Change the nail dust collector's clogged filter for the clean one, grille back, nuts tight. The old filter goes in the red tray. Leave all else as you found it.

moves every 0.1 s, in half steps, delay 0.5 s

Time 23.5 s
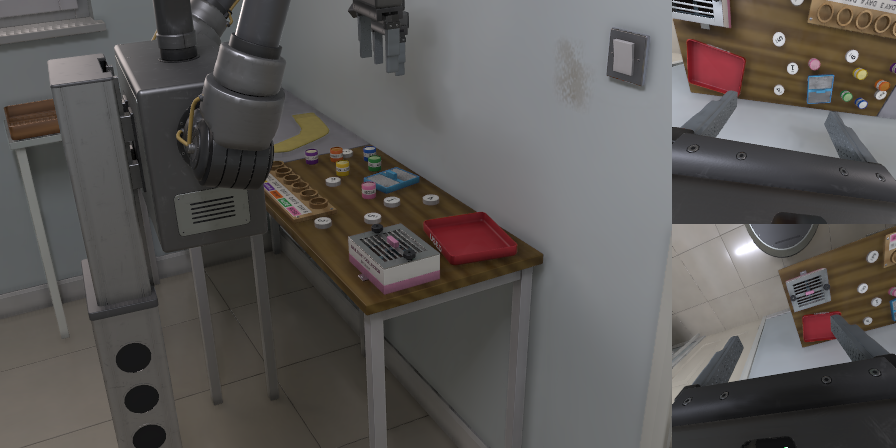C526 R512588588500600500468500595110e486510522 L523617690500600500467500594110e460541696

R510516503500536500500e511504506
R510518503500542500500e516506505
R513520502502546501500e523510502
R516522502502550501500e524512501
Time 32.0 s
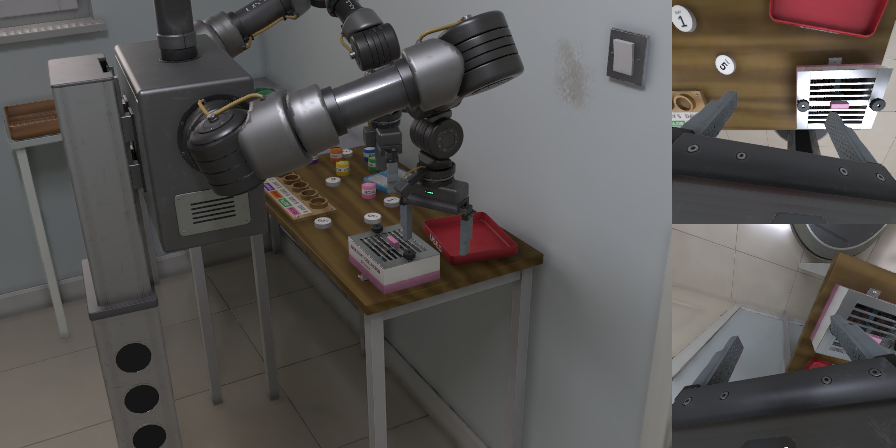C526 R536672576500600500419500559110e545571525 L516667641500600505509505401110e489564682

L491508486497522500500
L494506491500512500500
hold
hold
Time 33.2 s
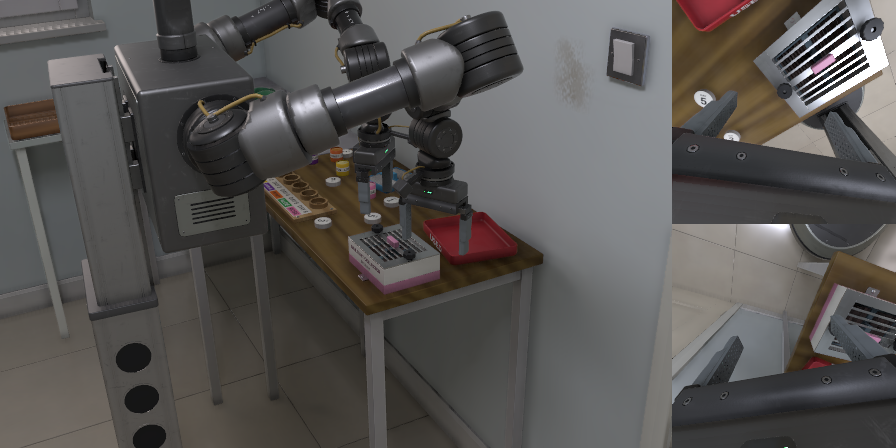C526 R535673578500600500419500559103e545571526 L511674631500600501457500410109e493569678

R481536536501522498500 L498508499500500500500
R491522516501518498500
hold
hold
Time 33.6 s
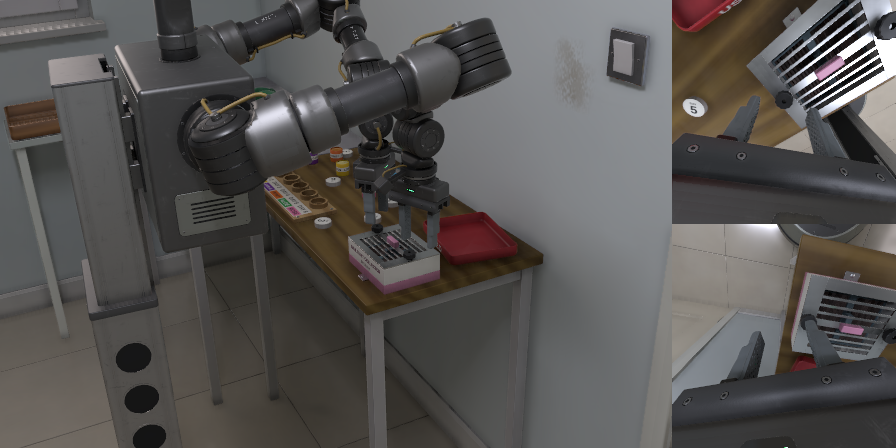C526 R529678592500600500427500568045e544576540 L511683631500600500456500410051e495576678

R500500500
hold
R500506500 L500506500
R500516500 L502516501
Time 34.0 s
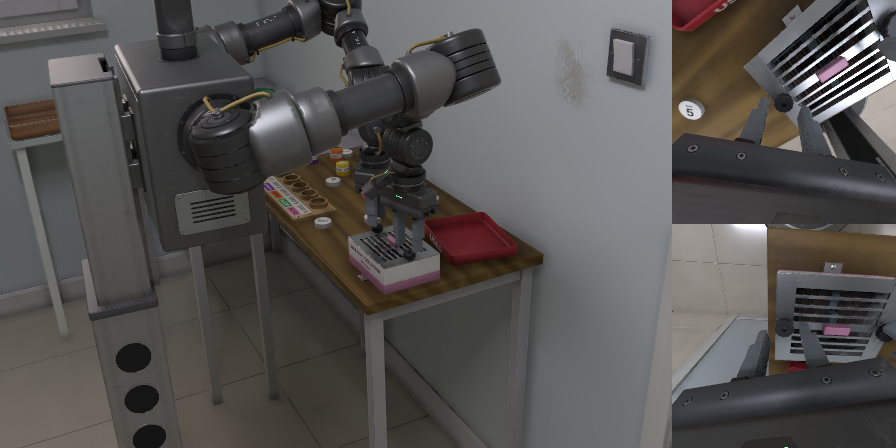C526 R525684599500600500435500576037e542582550 L511684631500600500456500410037e496578678

R501524498 L502524501
R501524498 L502524501
R500518500 L500518500
R500512500 L500512497
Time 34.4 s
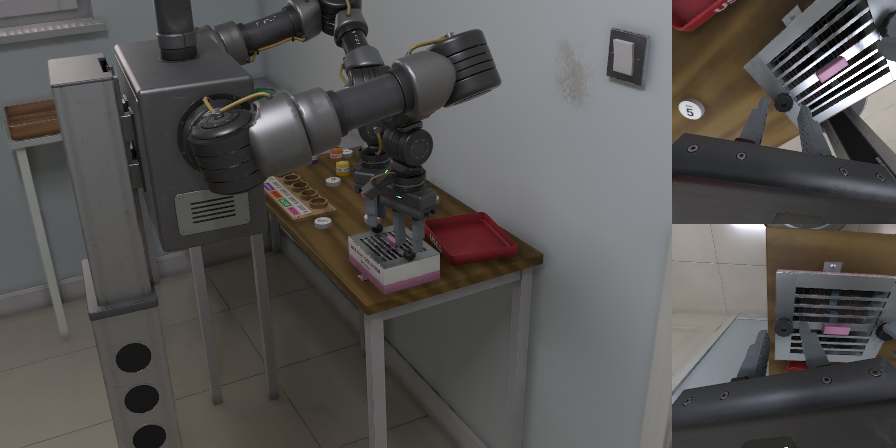C526 R525684599500600500436500576037e542582550 L511684631500600500456500410037e496578678

R500508500 L498508499
hold
L500500500
hold
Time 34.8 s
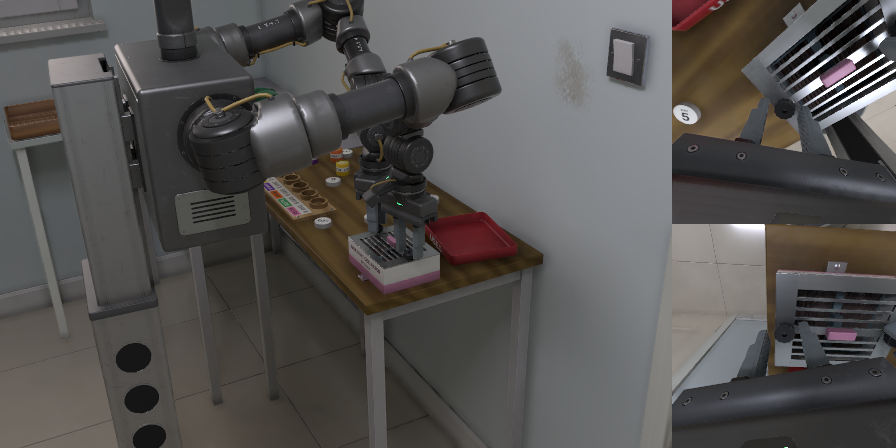C526 R526689599500600500435500576037e543585550 L511689631500600500456500410037e497582678

hold
R500498500500500500481 L500500500500500500482
hold
L500500500
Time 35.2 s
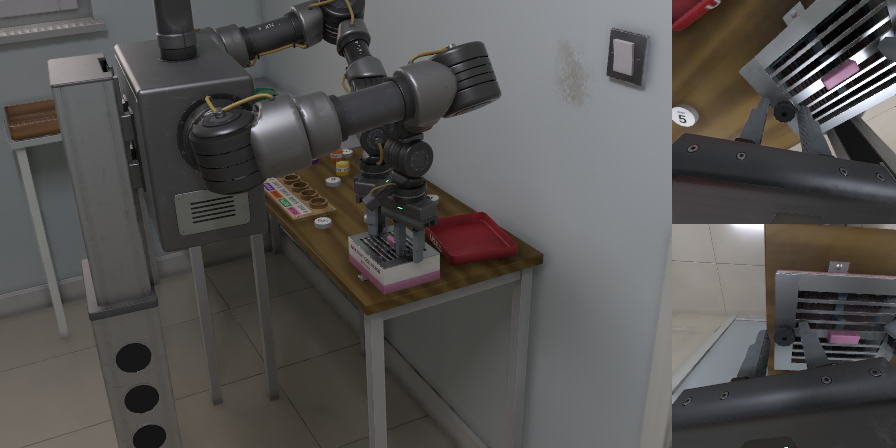C526 R526690599500600500435500576037e543587551 L511690631500600500456500410037e497583677

hold
hold
hold
R500500500500476500500 L500500500500476500495
R500500500500434500500 L500500500500434500500
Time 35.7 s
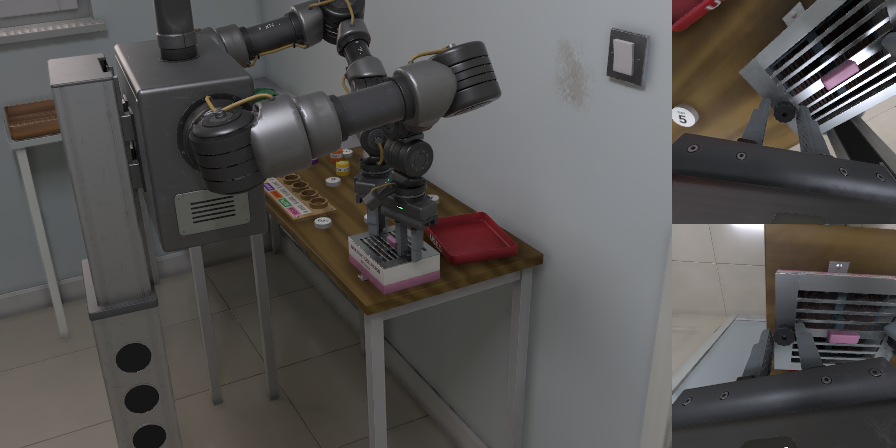C526 R526690599500600500435500576023e543587551 L511690631500600500456500410027e497583677

R500500500500400500500e492478511 L500500500500400500500
R500500500500384500500 L500500500500384500500
R500500500500382500500 L500500500500382500500e498514509
R500500500500382500500 L500500500500382500500
R500500500500382500500e488476516 L500500500500382500500
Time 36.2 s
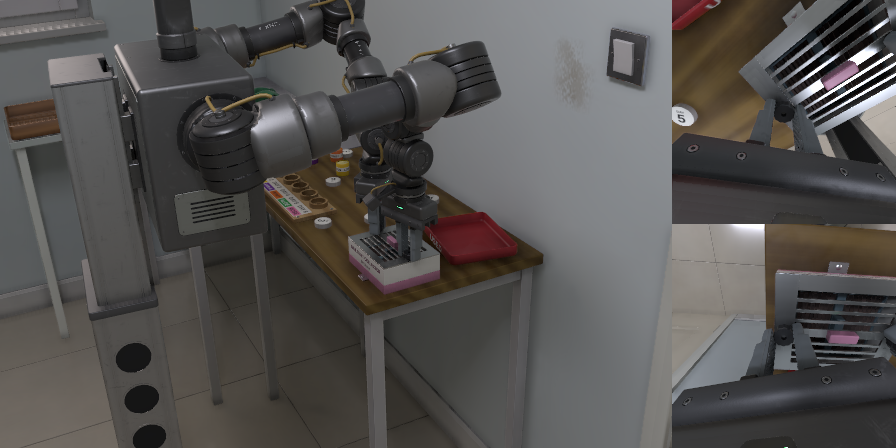C526 R526690599500600500432500573023e543587551 L511690631500600500460500409023e497583678

R500500500500382500500 L500500500500382500500
R500500500500382500500 L501500498500382500500
R500500500500382500500e498496503 L501500498500382500500e499512504
R500500500500382500500 L501500498500382500500
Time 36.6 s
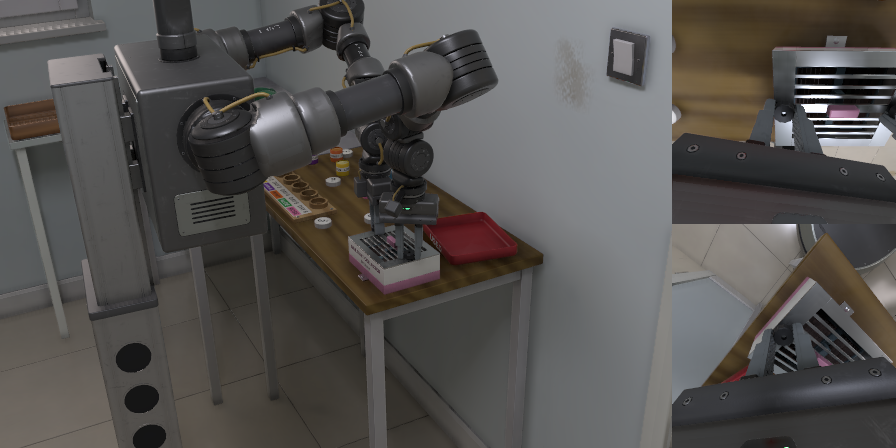C526 R525690599500600500401500510023e541583553 L511690631500600500530500405023e497587680

R500500500500382500500e502502497 L501498498500382500500
R500500500500382500500 L501500498500380500500
R500500500500382500500 L501500498500380500500
R500500500500380500500e502504497 L501500498500380500500e499514504
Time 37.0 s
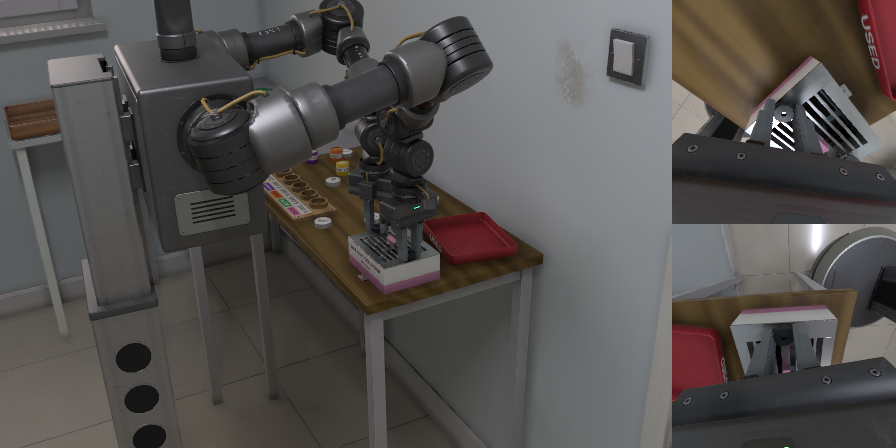C526 R525690599500600500423500436023e539579555 L511690631500600500589500454023e496590682

R500500500500380500500 L501500498500382500500
R500500500500380500500e502502497 L501500498500382500500
R500500500500382500500e501500498 L503500500498382499500
R500500500500406500500 L503500500498404499500
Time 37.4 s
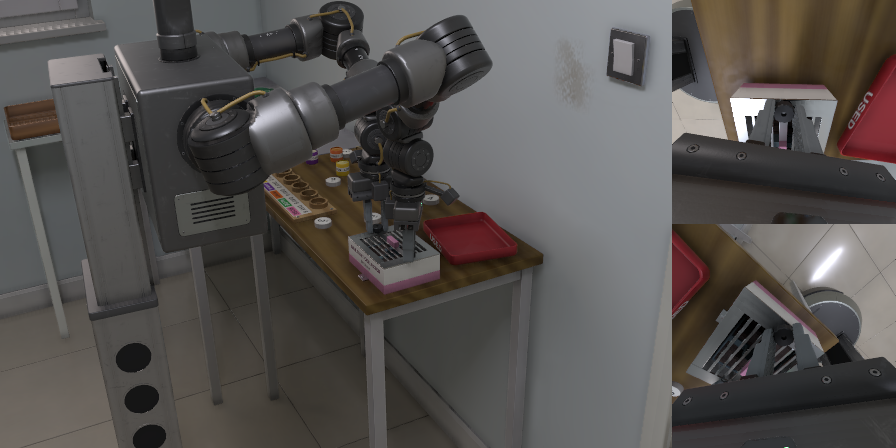C526 R525690599500600500491500400023e539578555 L511690631500600500595500531023e496593683

R500500500500448500500 L503500500498446499500
hold
hold
hold
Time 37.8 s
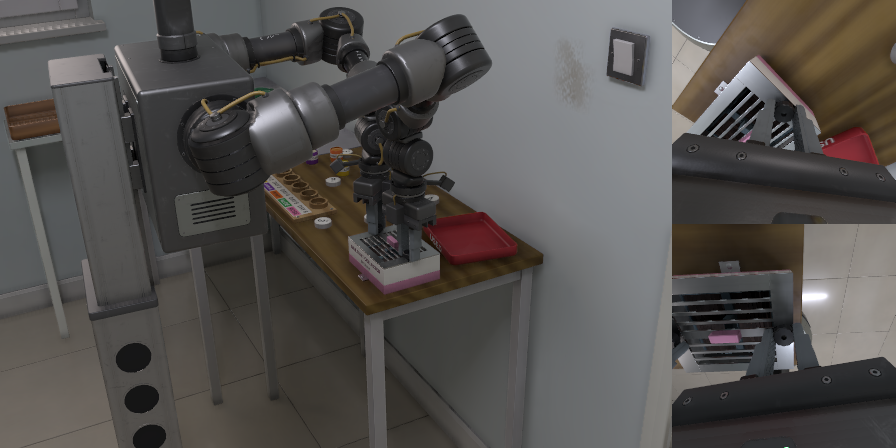C526 R525690599500600500565500424023e539578556 L511690631499600501544500590023e496596683

L500500500500500500500
hold
hold
hold
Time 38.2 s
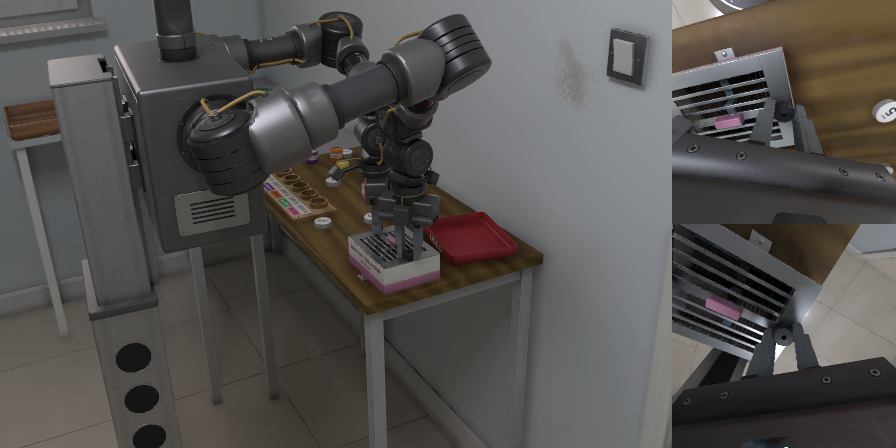C526 R525690599500600500591500458023e539578556 L511690631500600500502500600023e495598684

R500500500500500500512 L500500500500502500511
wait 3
R500500500500516500500 L500500500500516500500e502484494
R500500500500556500500 L501500498500558500500e504466491
R500500500500594500500 L503498500500596500500
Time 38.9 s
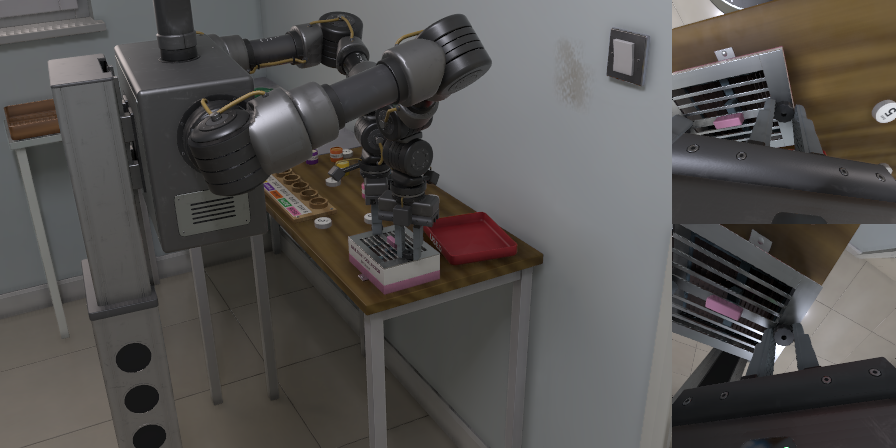C526 R525690599500600500591500458026e539578556 L511690631500600500501500600023e495598684

R500500500500614500500 L503498500500614500500
R500500500500618500500 L500500500500618500500e502482494
R500500500500618500500 L500500500500618500500
R500500500500618500500e507520490 L500500500500618500500
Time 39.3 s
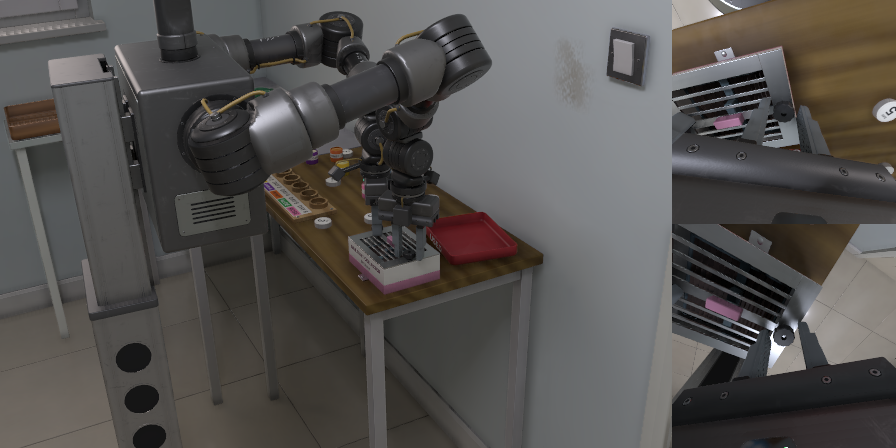C526 R525690599500600500589500455035e539578556 L511690631500600500505500600034e496597684

R500500500500618500500 L500500500500618500500
R500498500500618500500 L499500502500618500500
R500500500500620500500e506522492 L500498500500620500500
R500500500498618499500 L500498500500618500500
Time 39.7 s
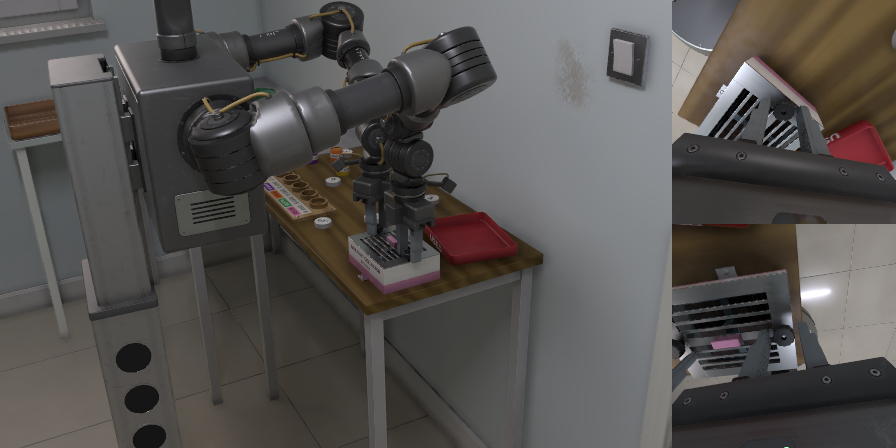C526 R526690599500600500540500408035e541583553 L511690631500600500568500574034e496592682

R500500500500618500500 L500500500500618500500
R498500499500618500500 L498500499500618500500
R500500500500618500500e504518491 L500500500500618500500
R500500500500618500500 L501500498500618500500
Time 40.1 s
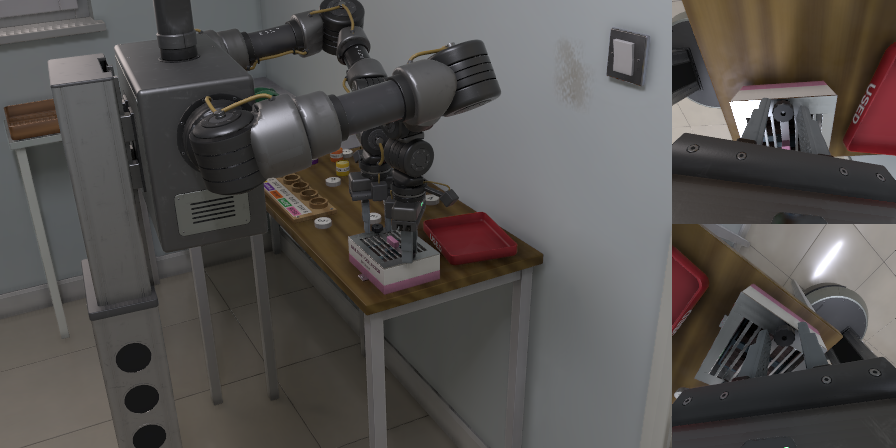C526 R526690599500600500463500407035e543587550 L511690631500600500600500503034e497589681

R500500500500618500500 L500500500500618500500e500480493
R500498500500618500500 L500498500500618500500
R498500499500620500500 L500500500500620500500
R500500500500602500500 L498500499500602500500
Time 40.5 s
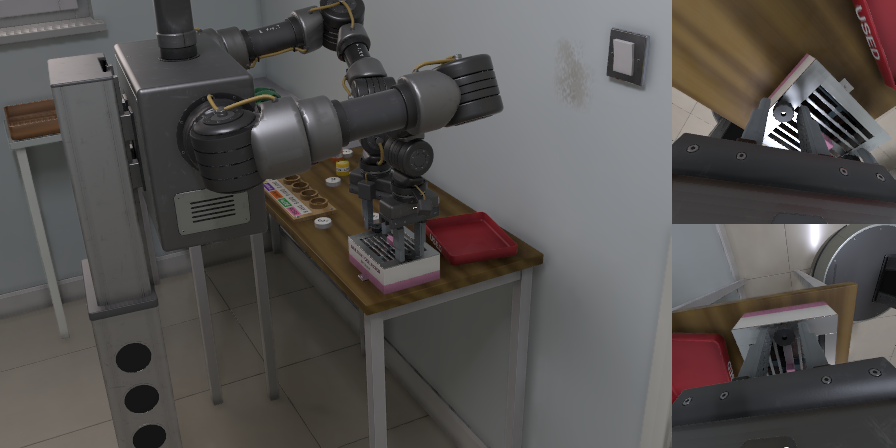C526 R526690599500600500408500462035e544592549 L511690631500600500572500431034e497587680

R500500500500560500500 L500500500500560500500e500486493
R500500500500522500500 L500500500500522500500
hold
hold
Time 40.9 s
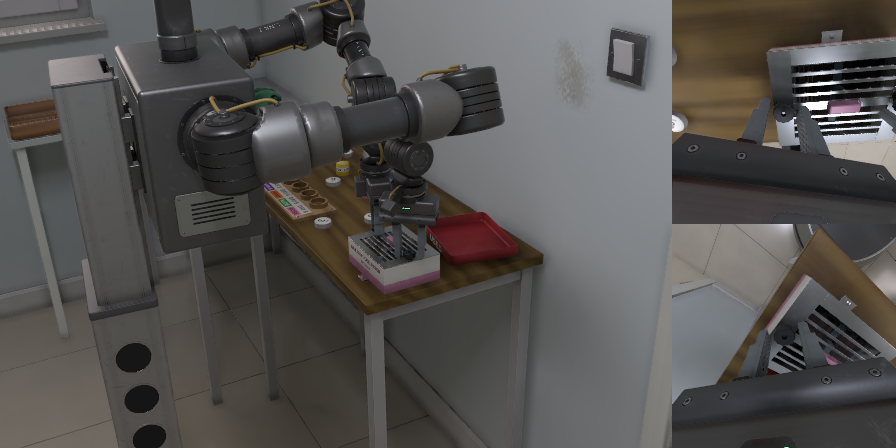C526 R526690599500600500408500539035e545595547 L511690631500600500501500400034e497584678

R500500500500500500486 L500498500500500500486
hold
hold
hold
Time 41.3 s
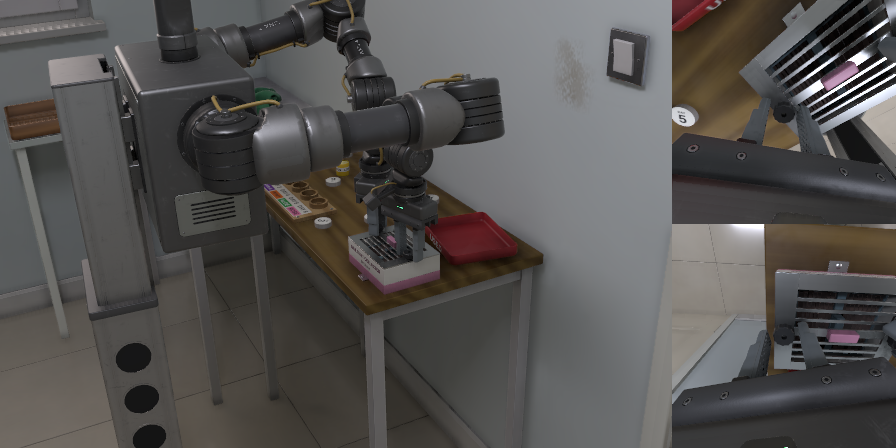C526 R526690599500600500436500577035e545598546 L511690631500600500456500410034e497581676

hold
hold
hold
hold
R500500500500496500500 L499500502500496500500
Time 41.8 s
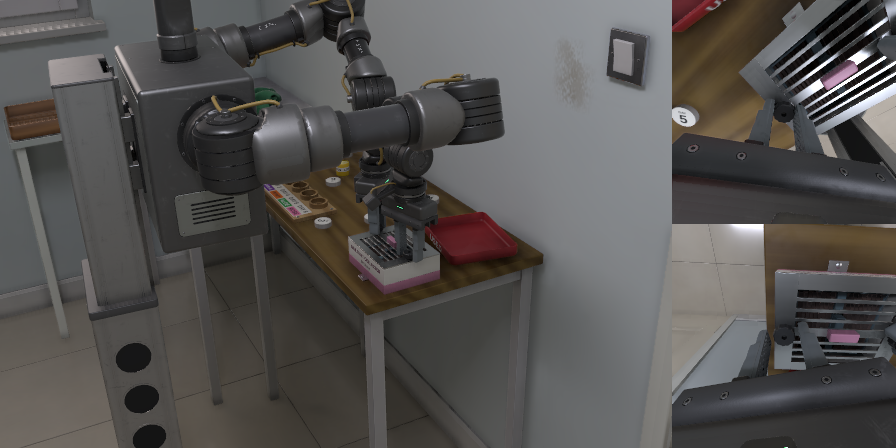C526 R526690599500600500436500577035e545598546 L511690631500600500455500411024e497581676

R500500500500464500500e499484504 L499500502500464500500
R500500500500422500500 L499500502500422500500
R500500500500392500500 L500500500500392500500
R500500500500382500500 L500500500500382500500
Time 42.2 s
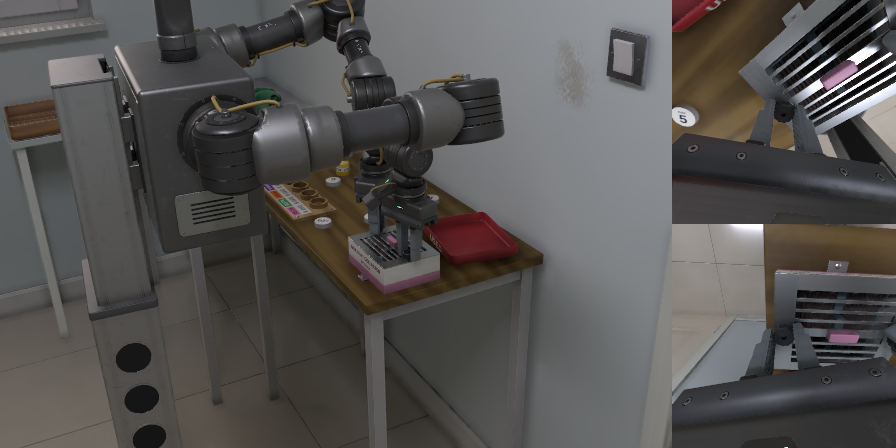C526 R526690599500600500436500577023e545598546 L511690631500600500455500410023e497581676

R500500500500382500500 L500500500500382500500
R500500500500382500500e494474511 L498500499500382500500e496516509
R500500500500382500500 L498500499500382500500
R500500500500382500500 L498500499500382500500
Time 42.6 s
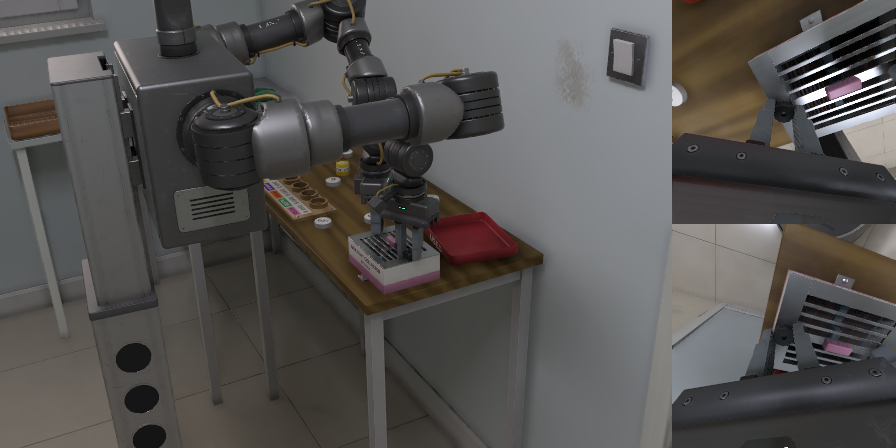C526 R526690599500600500414500552023e545596547 L511690631500600500487500401023e497582677

R500500500500382500500 L500500497500382500500e498516509
R500500500500382500500 L500500497500382500500
R501500498501382498500e493474510 L500500497500382500500
R500500500501382498500 L501500498500382500500
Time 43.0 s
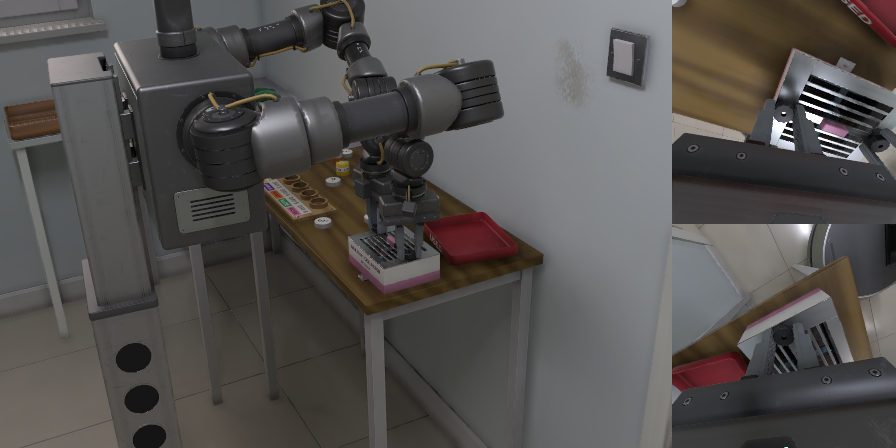C526 R525690599500600500403500475023e545593548 L511690631500600500562500421023e497586679

R500500500500382500500 L502500497500382500500e500512503
R502500501500382500500 L502500497500382500500
R502500501500382500500 L502500497500382500500
R502500501500380500500e488476516 L502500497498382499500
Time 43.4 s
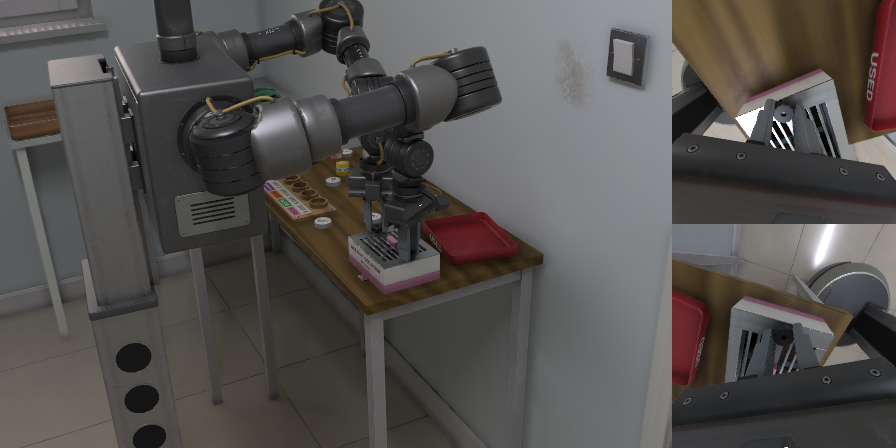C526 R525690599499600500450500414023e543589550 L511690631500600500599500489023e496589681

R502500501500382500500 L504500498500382497500
R502500501500384500500 L504500498501384498500e500512507
R502500501500418500500 L504500498500418500500
L504500498500460500500
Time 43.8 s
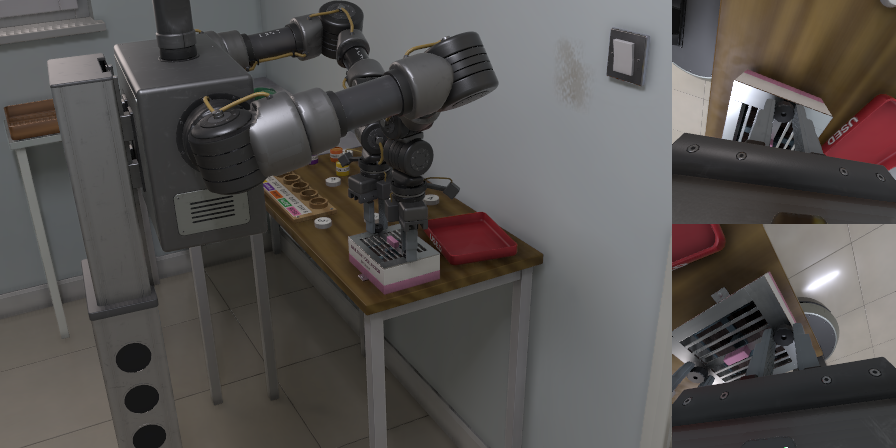C526 R525690599500600500527500404023e542584552 L511690631499600500578500563023e496592682

R500500500502490501500
hold
hold
hold
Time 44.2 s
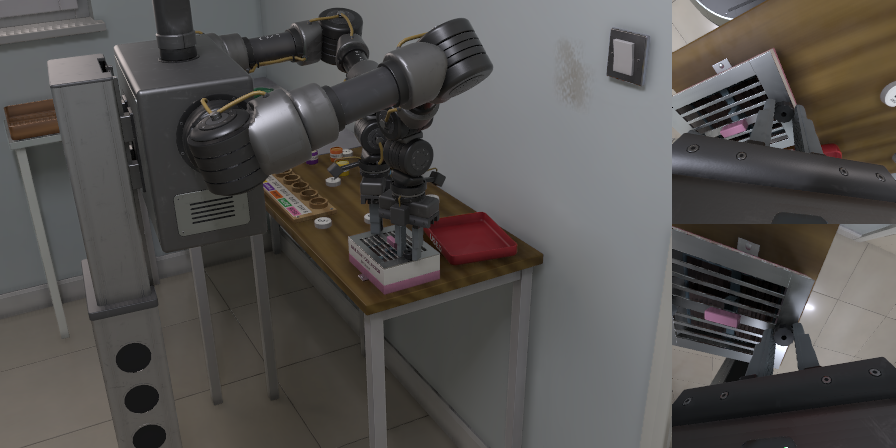C526 R525690599500600499587500450023e540580555 L511690631499600500511500599023e496596684

L500500500500500500500
hold
hold
hold
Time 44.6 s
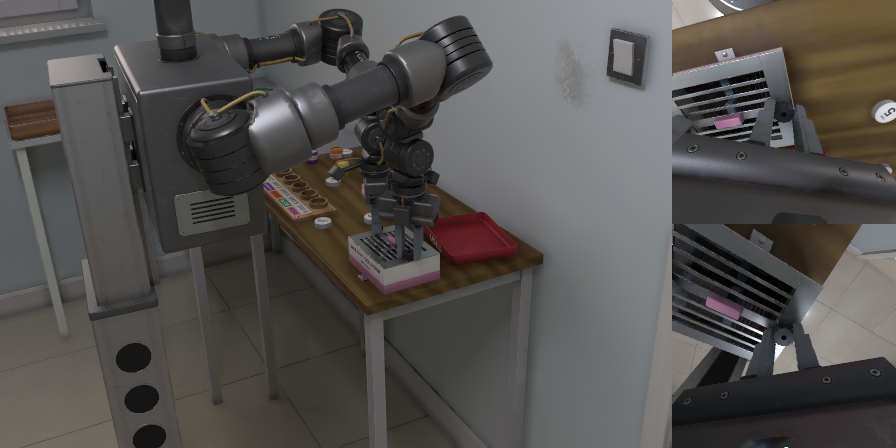C526 R525690599500600500591500458023e540579555 L511690631499600500501500600023e496597684

R502500501500500500511 L500500500500500500511
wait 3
R500500500500510500500 L500500500500512500500
R498500499500550500500 L503500500500550497500
R498500499500590500500 L503500500500590497500
R500500500500612500500e508520489 L503500500500614500500e504484495
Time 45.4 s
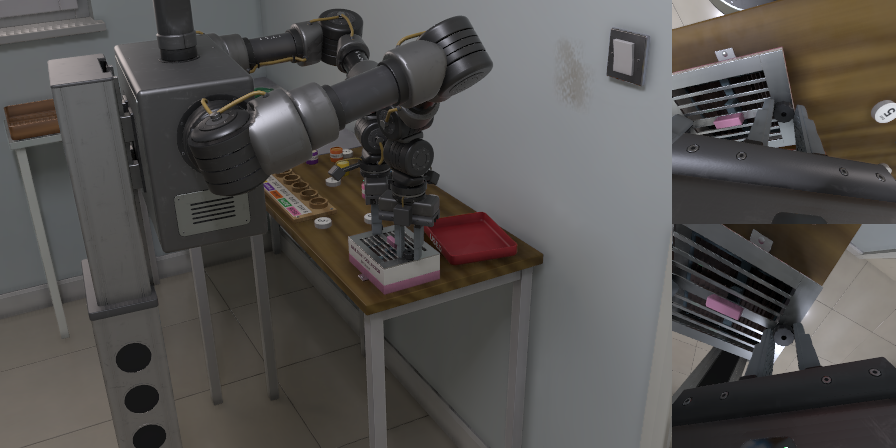C526 R526690599500600500591500458032e540579555 L511690631499600500501500600033e496597684

R500500500500618500500 L500500500500618500500
R500500500498620499500 L500500500500620500500
R500500500498618499500 L500500500500618500500e502484494
R500500500500618500500 L500500500500618500500
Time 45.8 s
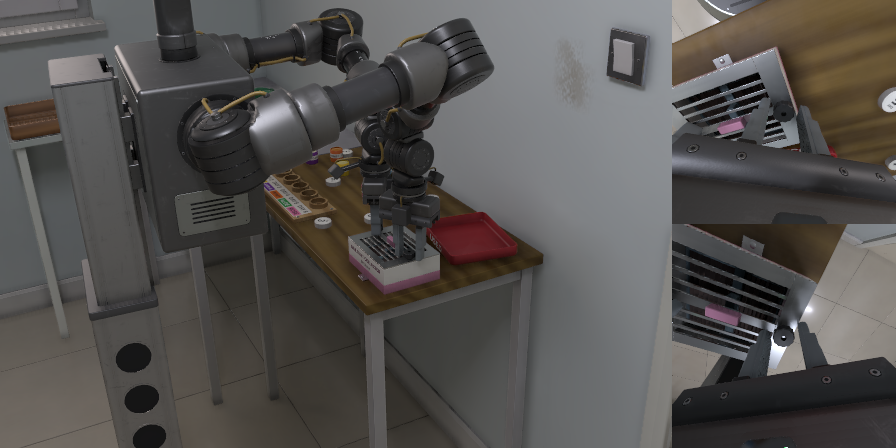C526 R525690599500600500581500441034e540580555 L511690631500600500521500598034e496596684

R500500500500618500500e506520492 L500498500500618500500
R498500499500618500500 L498498499500618500500
R500498500500618500500 L501498498500620500500e503478490
R500500500500618500500 L500500500500618500500
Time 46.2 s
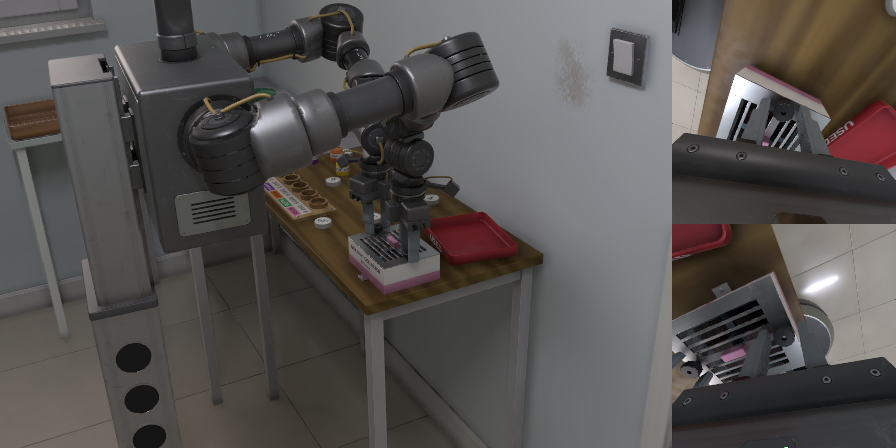C526 R526690599500600500515500401034e542584552 L511690631500600500584500554034e496594683

R500500500500618500500e504518495 L500500500500618500500
R500500500500618500500 L500500500500618500500
R500500500500620500500 L500500500500620500500
R498500499500618500500 L500500500500618500500e501480488
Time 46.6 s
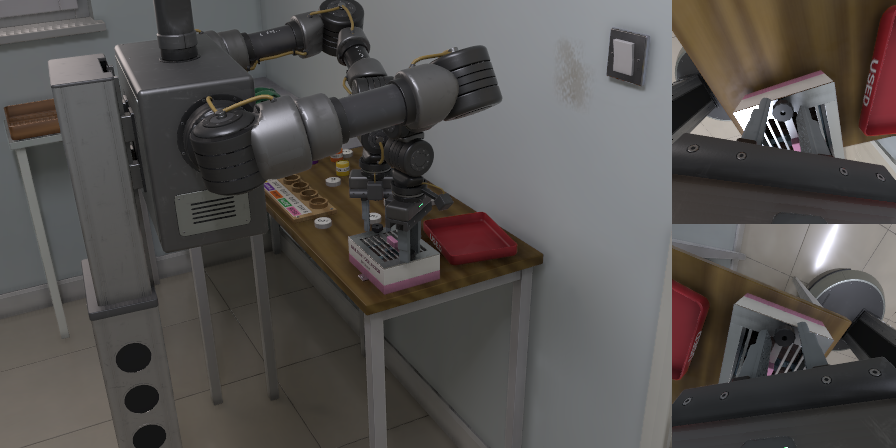C526 R526690599500600500440500420034e543588550 L511690631500600500597500477034e496591682

R498500499500618500500e502518494 L500500500500618500500
R500500500500618500500 L500500500500618500500
R500500500500610500500 L498498499500608500500
R500498500500572500500 L500498500498570499500
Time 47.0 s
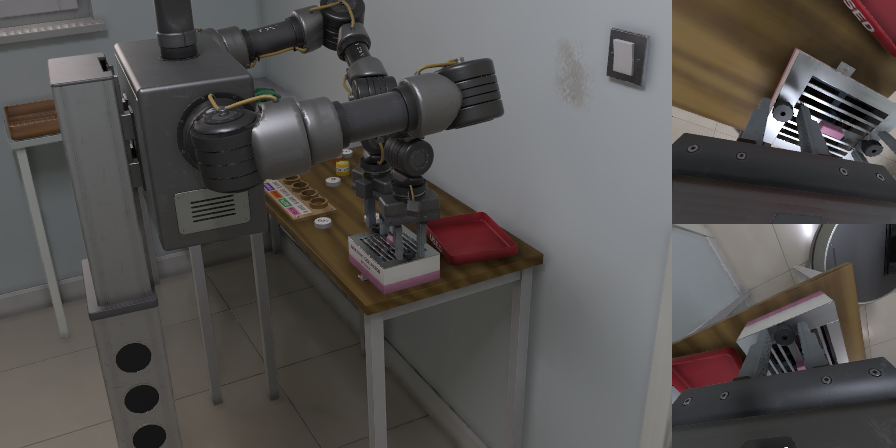C526 R526690599500600500401500486034e544592548 L511690631500600500552500415034e497587680

R500500500 L499500502500530500500
hold
L500500500500500500500
R500500500500500500486 L501500498500498500486
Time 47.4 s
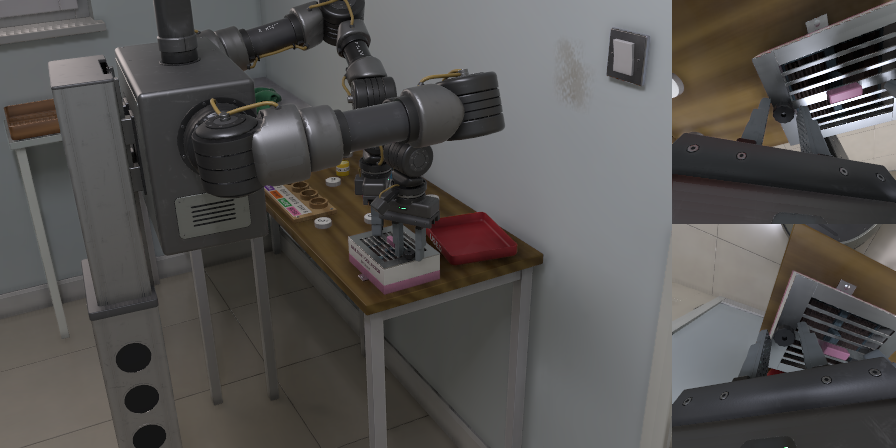C526 R526690599500600500421500561034e545596547 L511690631500600500476500403034e497584677

hold
L498500499500500500500
hold
hold
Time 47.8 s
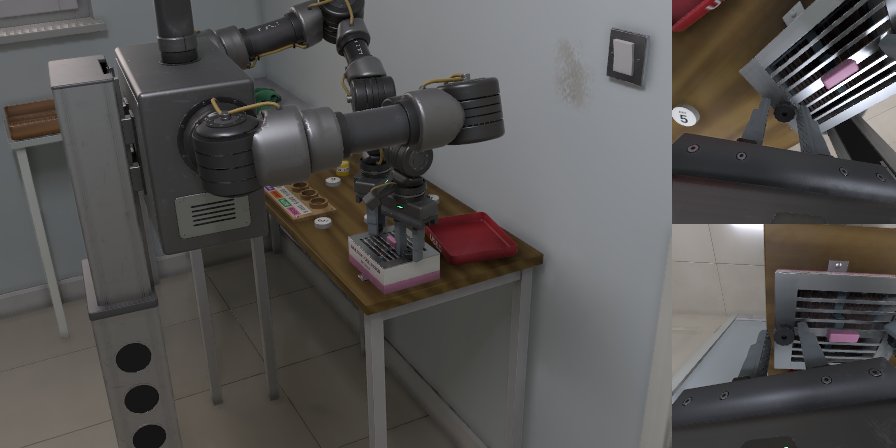C526 R526690599500600500436500577034e545598546 L511690631500600500455500411034e497583677

R500500500500472500500 L499500502500472500500
R500500500500428500500 L499500502500430500500
R500500500500396500500 L499500502500396500500
R500500500500384500500e497476508 L500500500500384500500e498514513
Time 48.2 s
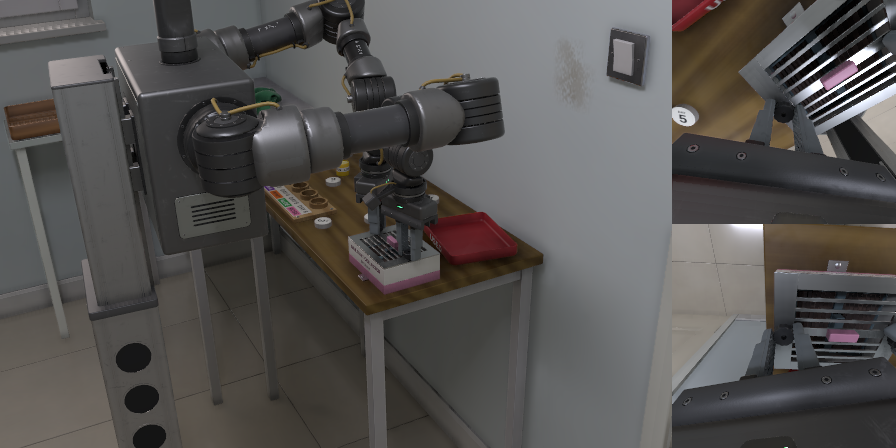C526 R526690599500600500436500577023e545598546 L511690631500600500456500410024e497583677

R501500498500382500500 L498500499500382500500
R501500498500382500500 L498500499500382500500
R501500498500382500500 L498500499500382500500e498516513
R501500498500382500500 L498500499500382500500
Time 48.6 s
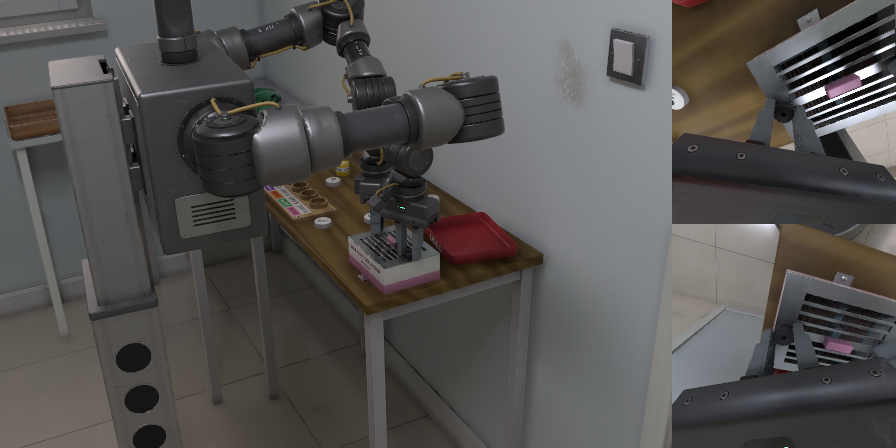C526 R526690599500600500416500555023e545598547 L511690631500600500483500401024e497584678

R501500498500382500500e492476514 L500500497500382500500
R501500498500382497500 L500500497498382499500
R501500498501382498500 L500500497498382499500e497512510
R503500500500382500500 L500500497498382499500
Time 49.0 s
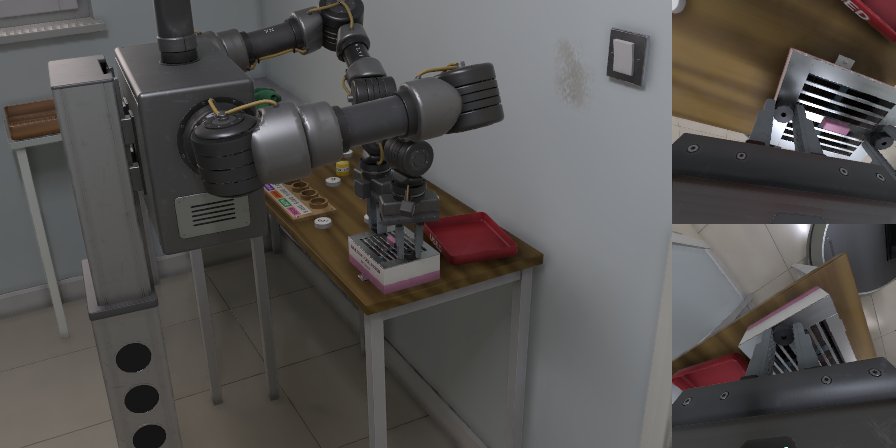C526 R525690599500600500402500479023e545594548 L511690631500600500558500419024e497587680

R503500500500380500500e492474511 L502500497500380500500
R503500500501382498500 L502500497500382500500
R503500500501382498500 L502500497500382500500
R502500501501382498500 L502500497498382499500e498512506
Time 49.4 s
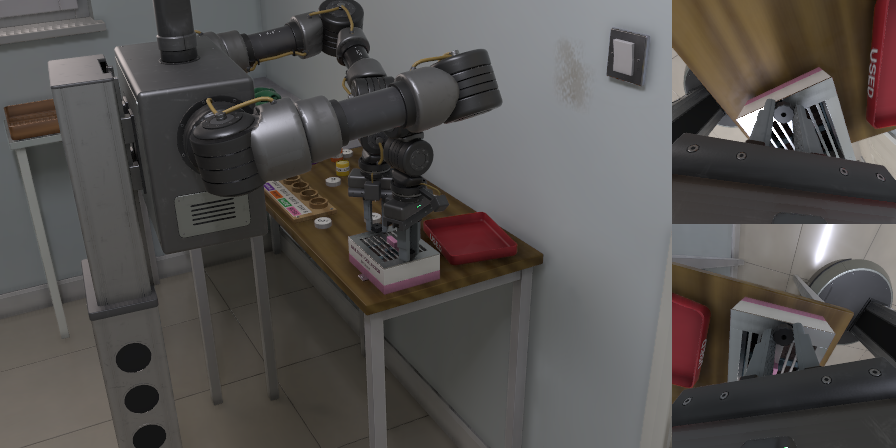C526 R525690599500600500446500416023e544589550 L511690631500600500599500484024e496591681

R502500501500382500500 L504500498498382499500
R502500501500382500500e489472512 L504500498498382499500
R502500501500408500500 L504500498500408500500
R502500501500452500500 L504500498500452500500
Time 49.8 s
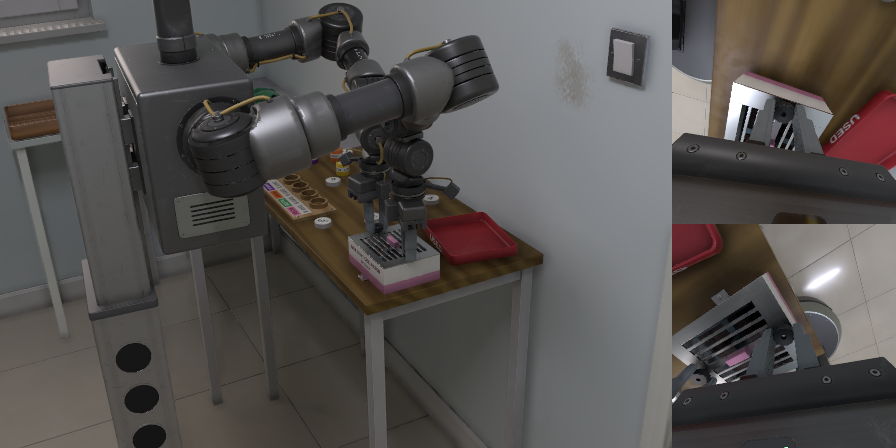C526 R525690599500600500523500403023e542585551 L511690631500600501580500560024e496593683

hold
hold
L500500500500500500500
hold
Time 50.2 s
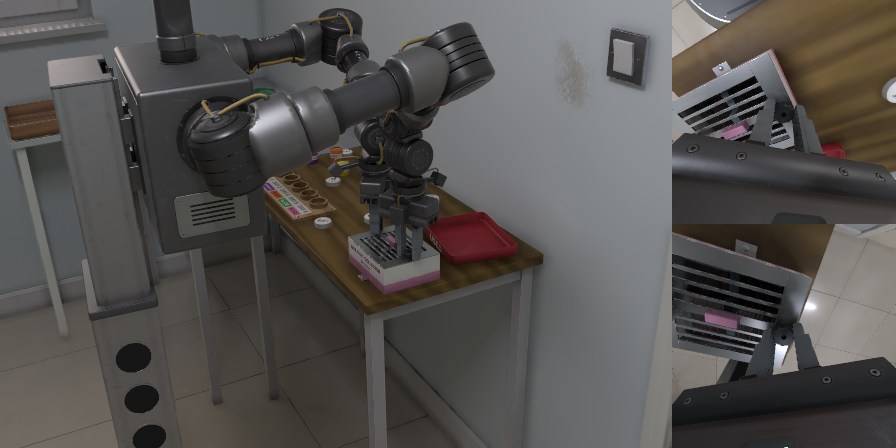C526 R525690599500600500585500447023e540581554 L511690631499600500515500599024e496596684

hold
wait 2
R502500501500500500511 L500500500500500500511
hold
hold
